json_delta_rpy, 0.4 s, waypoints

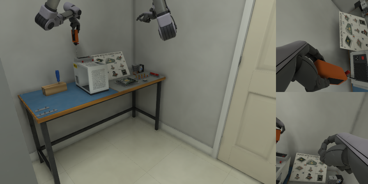R 418 -141 1331, 13 60 -79, 75 46 47, 0, tips 33 78 95, 26 110 121, 5 40 64, -11 38 58, -27 36 55. L 458 452 1254, 2 28 -96, -100 5 0, 35, tips 11 -20 124, 22 -69 126, 5 -71 125, -12 -43 55, -28 -40 51. Base. Camera -1040 -328 1353, 91 13 -38, 14 -99 1

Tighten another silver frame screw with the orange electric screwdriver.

{"right": {"position": {"x": 0.1, "y": -0.2, "z": 0.0}, "rotation": {"roll": -0.1, "pitch": 0.0, "yaw": 0.0}, "thumb": {"thumb_x": 0.3, "thumb_y": 0.1, "thumb_z": 0.0}, "index": {"index_x": -0.4, "index_y": 0.1, "index_z": 0.0}, "middle": {"middle_x": 0.0, "middle_y": 0.1, "middle_z": 0.2}, "ring": {"ring_x": 0.2, "ring_y": 0.0, "ring_z": -0.1}, "little": {"little_x": 0.2, "little_y": -0.7, "little_z": 0.6}}, "left": {"position": {"x": 17.5, "y": 9.9, "z": -7.6}, "rotation": {"roll": 0.0, "pitch": -0.6, "yaw": -4.5}, "grip": 0.21, "thumb": {"thumb_x": 7.0, "thumb_y": -46.0, "thumb_z": -19.0}, "index": {"index_x": -2.0, "index_y": 23.6, "index_z": -8.1}, "middle": {"middle_x": 0.0, "middle_y": 22.2, "middle_z": -9.3}, "ring": {"ring_x": 0.1, "ring_y": 0.0, "ring_z": -0.1}, "little": {"little_x": 0.2, "little_y": -0.1, "little_z": -0.1}}, "base": {"forward": -0.1, "left": 0.2, "turn_left": 0.0}}
